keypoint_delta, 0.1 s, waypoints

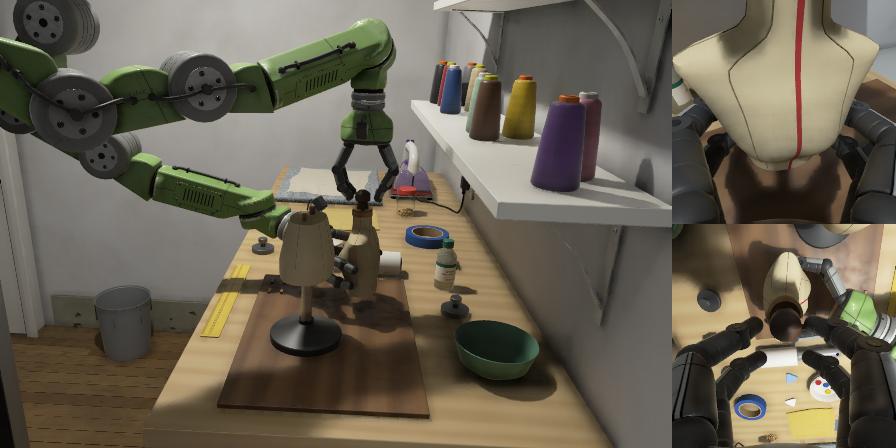R 63 272 969, 2 100 -2, -99 2 15, 36, tips 18 -26 147, 18 26 147, -18 25 147, -18 -25 146. L 63 415 949, 84 28 -46, -48 -1 -88, 85, tips 18 52 147, 18 -49 146, -18 -46 146, -18 46 146. Base. Camera 1410, 1 33 94, 100 -4 0

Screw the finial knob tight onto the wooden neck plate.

R485500495485501552513498446t500499500i500501500m500500500r500500500 L500500500507501513493498488t500461496i499553485m499553483r499450482 B500500500
